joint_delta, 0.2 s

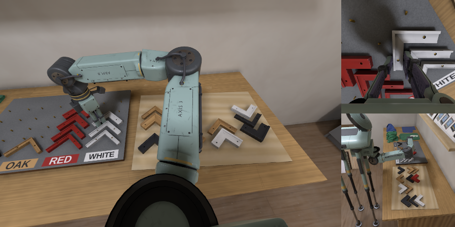R joints 21 105 -91 105 -76 85 129, 642 259 43, 0 0 -100, -72 -69 0, 27. Torso joints 620. Base. Head -8 50. Camera 232 -11 525, 64 -9 -77, -14 -99 0

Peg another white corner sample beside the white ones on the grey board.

R501507508497509507498500 E500500
